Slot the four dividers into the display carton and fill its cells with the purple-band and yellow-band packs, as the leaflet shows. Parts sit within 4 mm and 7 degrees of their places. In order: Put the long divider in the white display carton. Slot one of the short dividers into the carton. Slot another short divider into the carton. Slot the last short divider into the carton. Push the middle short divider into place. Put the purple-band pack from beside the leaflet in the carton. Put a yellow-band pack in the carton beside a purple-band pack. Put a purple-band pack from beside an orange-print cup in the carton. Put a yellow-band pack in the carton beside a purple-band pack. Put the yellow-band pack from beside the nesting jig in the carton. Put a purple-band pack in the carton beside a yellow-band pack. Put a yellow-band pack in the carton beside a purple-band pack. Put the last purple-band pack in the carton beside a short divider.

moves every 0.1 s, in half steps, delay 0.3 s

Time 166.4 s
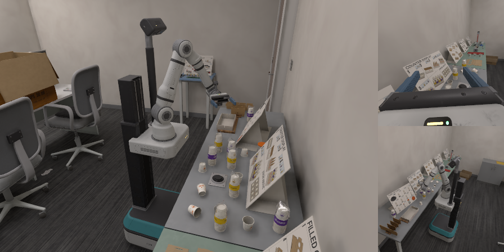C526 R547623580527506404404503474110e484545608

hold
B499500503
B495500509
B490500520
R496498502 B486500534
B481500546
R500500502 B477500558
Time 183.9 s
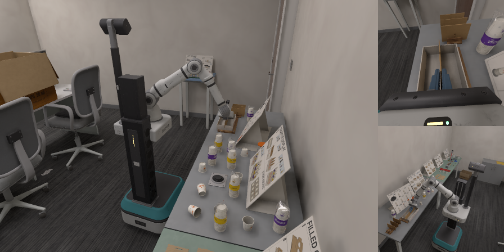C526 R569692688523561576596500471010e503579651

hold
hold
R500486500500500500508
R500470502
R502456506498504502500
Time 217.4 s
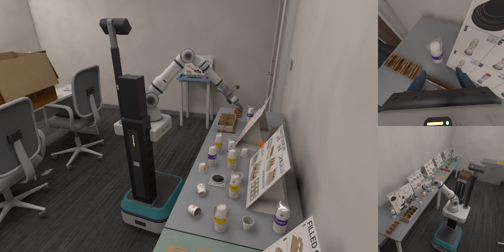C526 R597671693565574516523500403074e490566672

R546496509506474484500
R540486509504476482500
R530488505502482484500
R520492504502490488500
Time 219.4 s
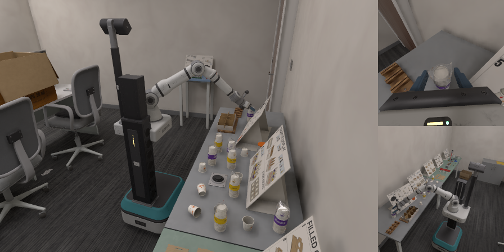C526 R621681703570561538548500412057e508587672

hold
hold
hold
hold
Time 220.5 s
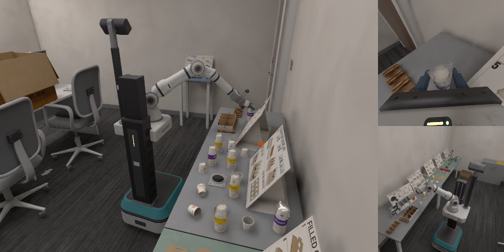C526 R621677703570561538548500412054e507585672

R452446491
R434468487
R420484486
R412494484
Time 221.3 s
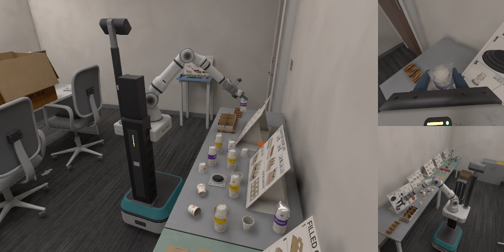C526 R599656699570560538548500412054e485560668

R412498484
R412498484
R418498486
R428498488
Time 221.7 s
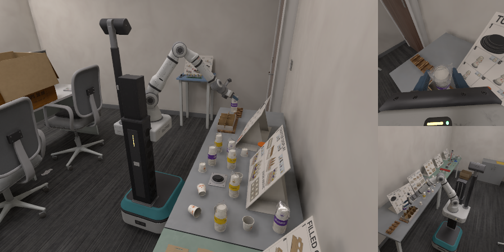C526 R582655696570561538548500412054e476553667

R448498491
R468498495
R486502496
R496500498
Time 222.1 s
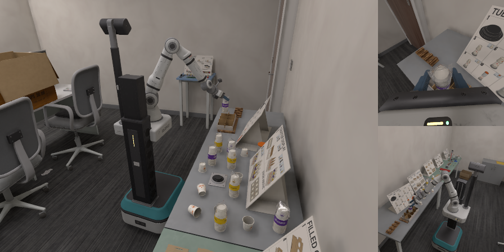C526 R564654693570561538548500412054e464547665

hold
hold
R514502508
R530504517
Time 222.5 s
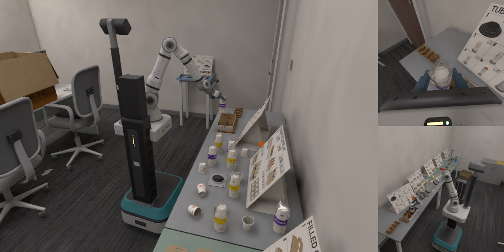C526 R559654692570561538548500412054e461545665

R549504529
R559504535
R565504537500500498500
R565506537
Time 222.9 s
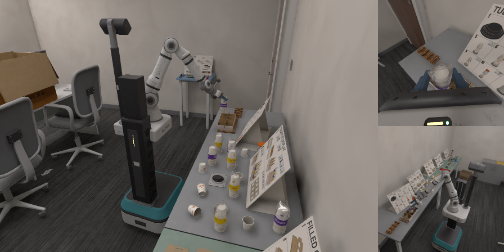C526 R566655696570561538548500412054e465547666

R555508533
R545512525
R528520515
R512530508
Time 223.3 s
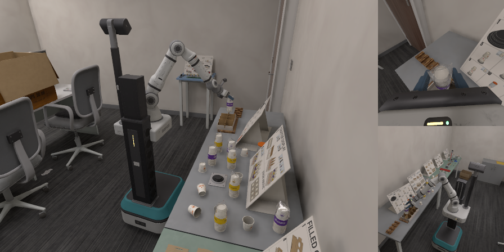C526 R579656704570561538548500412054e475553670

R504540502
R500550498
R500558498
R500560500
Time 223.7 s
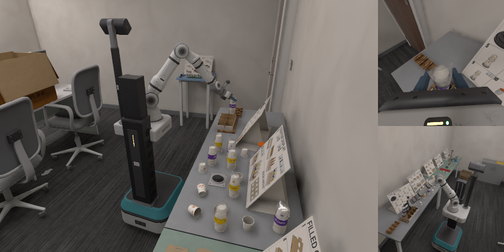C526 R583662706570560538548500412054e480556672

R500552500
R500540500
R500526500
R500514500
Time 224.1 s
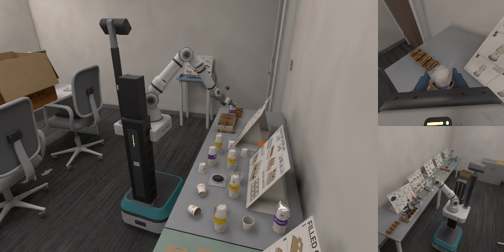C526 R583674706570560538548500412054e487562673

hold
hold
R500500500
hold
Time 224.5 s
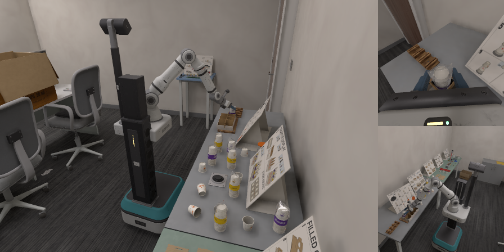C526 R583679706570560538548500412054e491566674

hold
R500504500
R500508498
R500500500
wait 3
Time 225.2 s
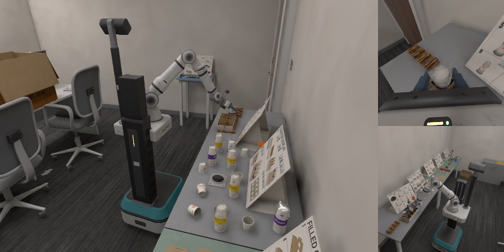C526 R583680706570560538548500412054e492566674

hold
hold
R500500500500500500510
R500500500500500500508
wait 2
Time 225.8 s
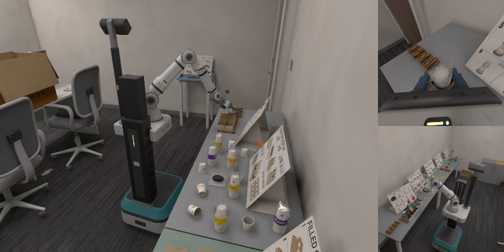C526 R583680706570560538548499412054e491566674

hold
hold
R492492496
R484482490
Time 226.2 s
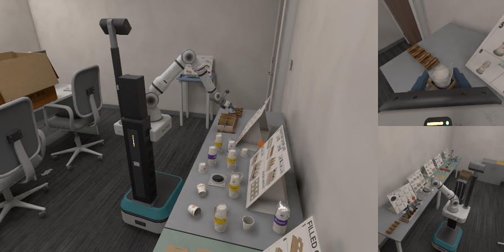C526 R583680706570560538548499412062e491566674

R474464483
R467452475500502500512
R461450461500504500500
R457458445498506500500
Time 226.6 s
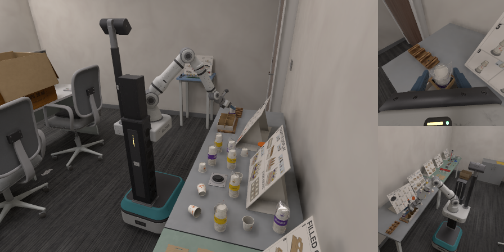C526 R581677704570560538548499412062e490565673

R452472427498508502500
R448484413500510502500
R446492407500510502500
R446494405500510502500
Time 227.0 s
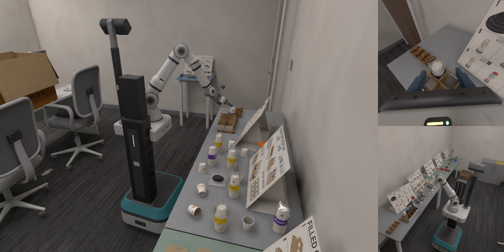C526 R572667695572560535545499411074e479555668

R446492405500510502500
R444492403498510502500
R444494403498512502500
R446494405500512500500
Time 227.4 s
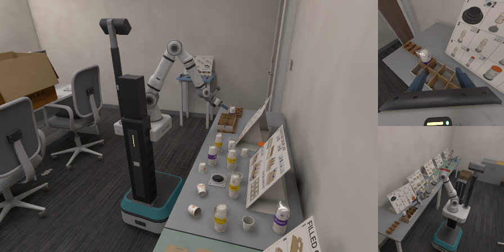C526 R558665672573561529537500407074e468548658

R448494403500510502500
R452492399498510502500
R460492397498512502500
R468492395498512502500
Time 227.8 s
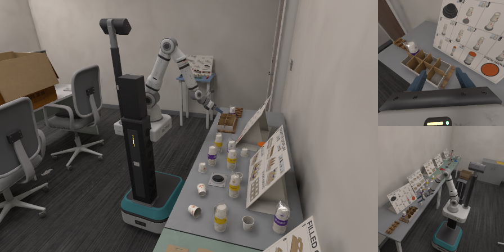C526 R546663651575562523530500404074e459545650

R472492393500512502500
R474492391500512502500
R476494391498512502500
R476494391498512502500
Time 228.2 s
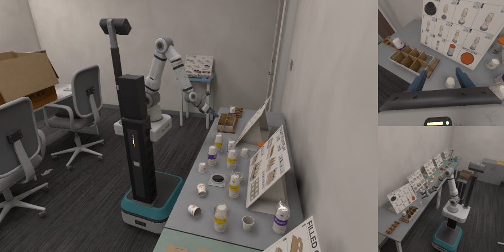C526 R539661631576563517523500403074e454544644

R476492391500512502500
R476492393500512502500
R476500401498512502500
R480510412498510502500
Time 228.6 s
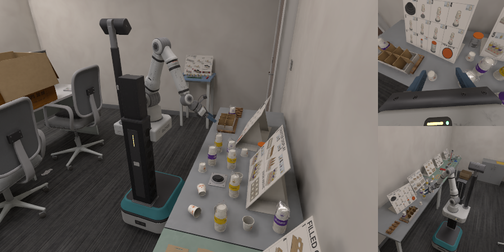C526 R533660607576564511514500401074e450544636

R487526436500508502500
R491538460
R496536482
R500526494498502500500
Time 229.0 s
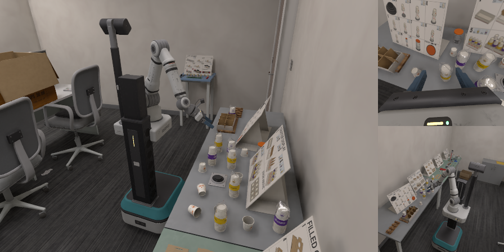C526 R528661587576565505507500400074e449547628

R500514500
hold
hold
hold
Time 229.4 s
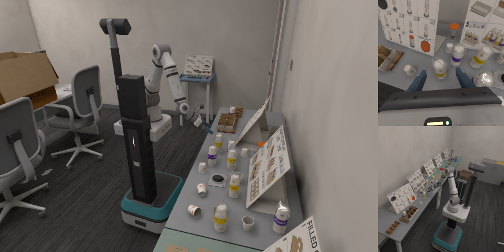C526 R527668583576565503505500400074e452550621

R510508502
R522520504
R538534507
R548544509
R548544509
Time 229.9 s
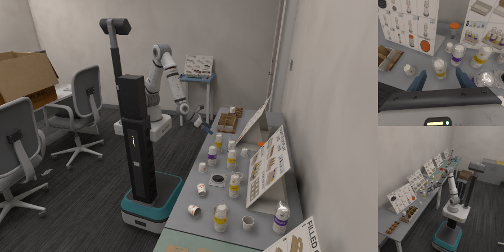C526 R528669584576565503505499400074e453551620

R540536507502500500483
R526522503
R516512502500500498500
hold
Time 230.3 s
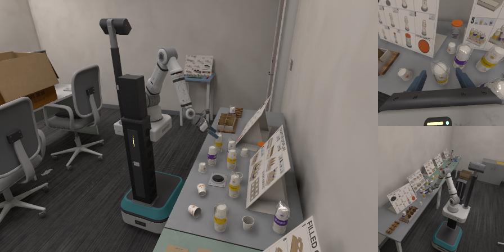C526 R538678585576565504505500400074e464559615

hold
hold
R500500500500500500485
hold
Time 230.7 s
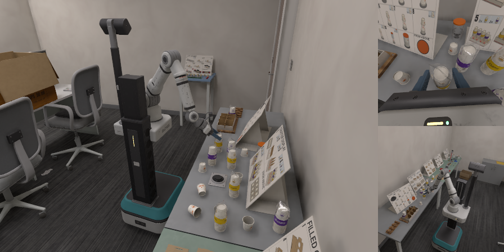C526 R541681586576565504505500400057e466560615

hold
hold
hold
hold
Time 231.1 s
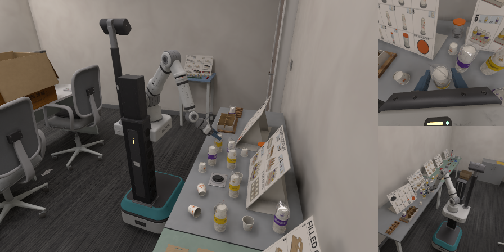C526 R541681586576565504505500400051e466560615

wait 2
R500486500
R500468500
R500444504
R500430508500498500500
R505430524500496500500
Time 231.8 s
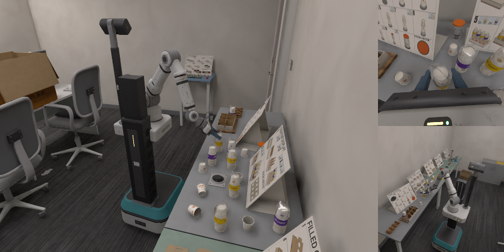C526 R541679586576565504505500400050e466560615

R509442542500492500500
R515462564500488500500
R520480580500486500500
R522490588500486500500
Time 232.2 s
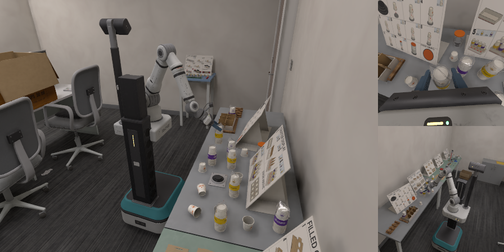C526 R542665589576565505507500400050e459552623

R520494590500484500500
R520494590500484500500
R520494590502484500500
R520494592502484500500
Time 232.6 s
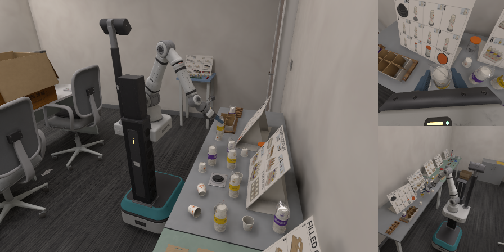C526 R546660609575565514519499402050e458548634

R520492590500484500500
R520492590500484500500
R520494590500484500500
R520494590500484500500
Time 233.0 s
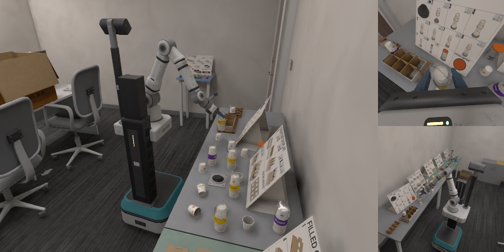C526 R550659626573565522529500404050e459547639

R518494590502484500500
R518494590502484500500
R520492590500484500500
R520492590500486500500
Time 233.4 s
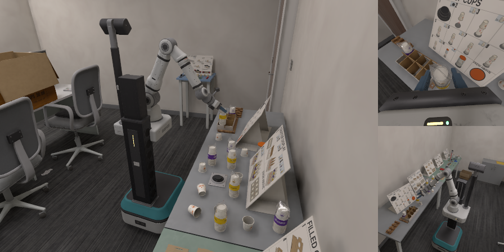C526 R555658648569565531541500409050e461546648

R518494588500486500500
R516494582502486500500
R516494572502486498500
R511496552500490498500
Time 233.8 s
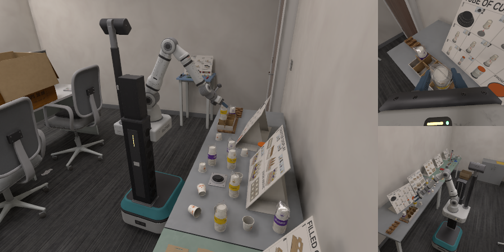C526 R560657668565565538551500414050e463546654

R507496532500494500500
R502496516
hold
hold
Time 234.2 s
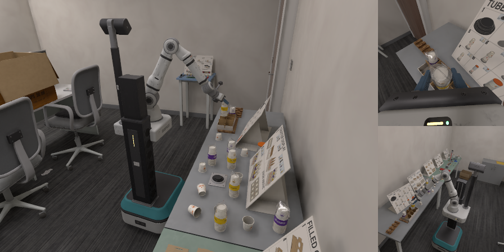C526 R562656679563565543557500418050e465547658

R500500498
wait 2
R514502510
R528502519
R547506531502500498500
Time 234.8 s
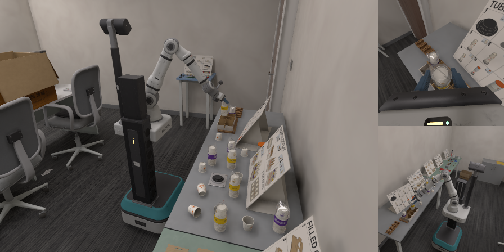C526 R562656680562565543557500418050e465547658

R557506539
R557508539
R549512533
R530518521
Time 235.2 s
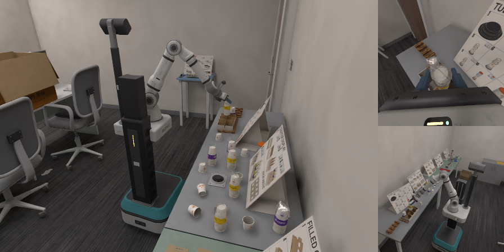C526 R570657685563564544557500418050e469549660

R516528510
R506540502
R502550500
R500558500
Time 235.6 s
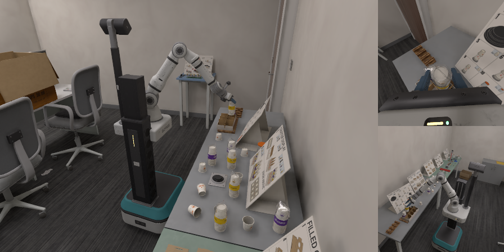C526 R579661691563564544557500418050e479555663

R498560500
R498554500
R500544500
R500528500
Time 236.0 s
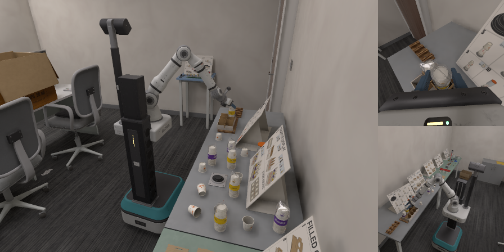C526 R579672691563564544557500418050e485559663

R500514500
R500504500
R500502500
hold
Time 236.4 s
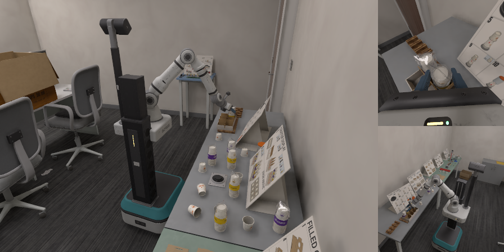C526 R579680691563564544557500418050e491565663

hold
R500500500500500500510
R500500500500500500507
hold
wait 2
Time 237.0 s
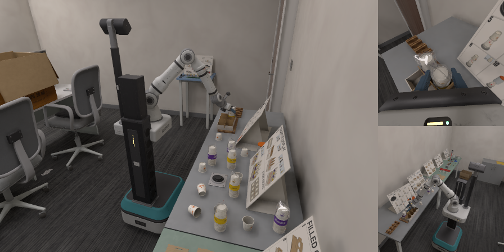C526 R579680691563564544557500418053e491565663

hold
R494490496
R486480490
R478462484
R476446481500500500517
R475436475500502500500
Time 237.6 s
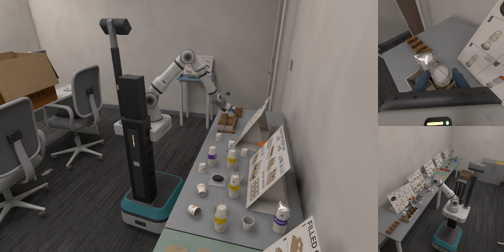C526 R579679691563564544557500418057e490564663

R479438466500504500500
R483454450500508500500
R485474434500512500500
R484492420500516500500
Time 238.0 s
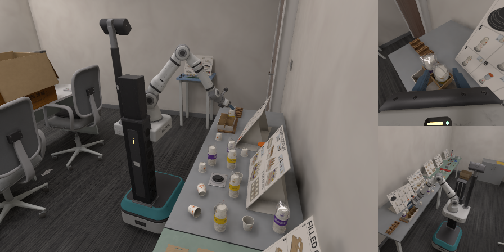C526 R574669687563564544557500418062e481556661

R482502414500518500500
R482506410500518500500
R480506410500518500500
R480506410500518500500
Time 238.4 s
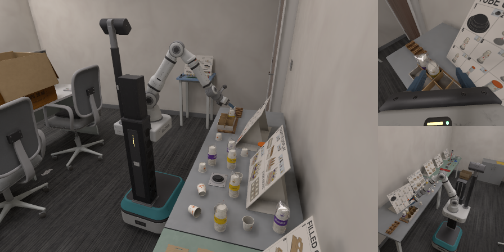C526 R570662671568564537548500412074e472551654

R480506410500518500500
R482506408500518500500
R480506410498518500500
R480506410498520500500
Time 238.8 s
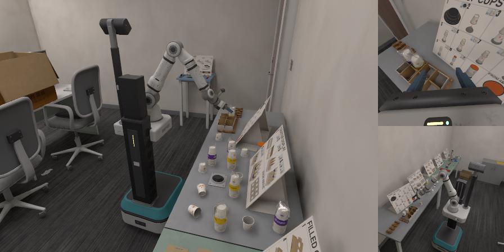C526 R565663651572563528536500407074e470550647

R480504410500520500500
R480506408500518500500
R480506410500518500500
R480504410500518500500
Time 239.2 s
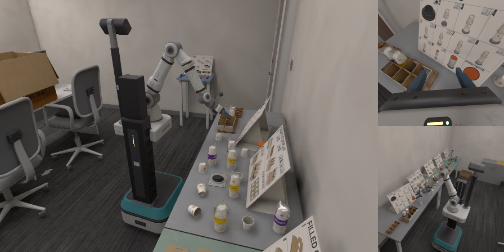C526 R561665632576563517522500402074e468550641

R478504410500518500500
R478506410498518500500
R480506410498520500500
R480504410500520500500
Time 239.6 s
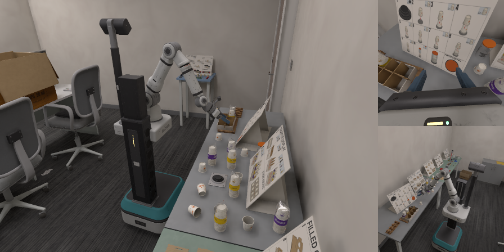C526 R557666614577563509511501401074e466551635

R478504408500518500500
R478504408500518500500
R478504410500518500500
R480506418500518500500
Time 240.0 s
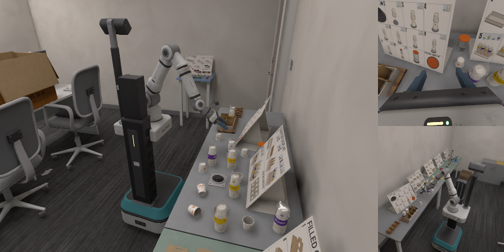C526 R552667595578563498497500400074e465553628

R482504428498516500500
R487504448498510502500
R491502466500506500500
R496500484500504500500
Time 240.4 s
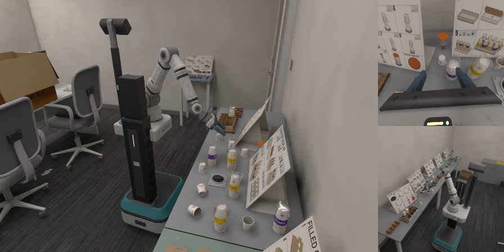C526 R547668574577563487482501402074e463556619

hold
hold
hold
R510508498
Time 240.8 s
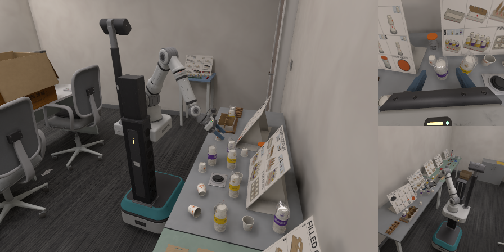C526 R545669567576563483478500402074e463557618

R522518498
R536532495
R546542493
R546542491498502500500
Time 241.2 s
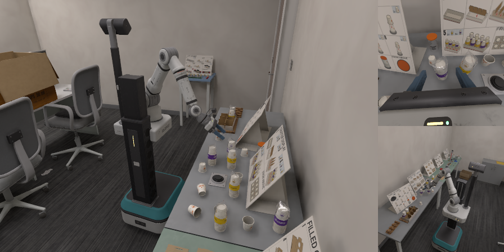C526 R546670567576563483478500402074e465558617

R538534493498502500483
R524520495
R514512498
hold
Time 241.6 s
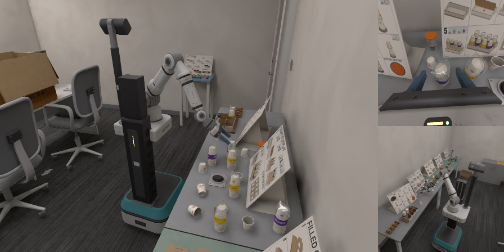C526 R556678565575563482477499403074e473566613

hold
hold
R500500500500500500485
hold
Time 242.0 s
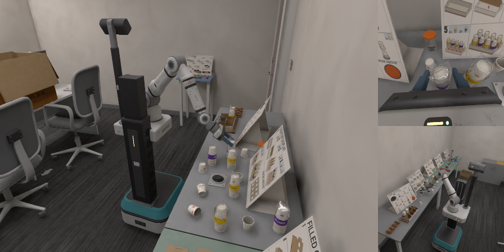C526 R558681565575563482477499403057e475567612

hold
hold
hold
hold
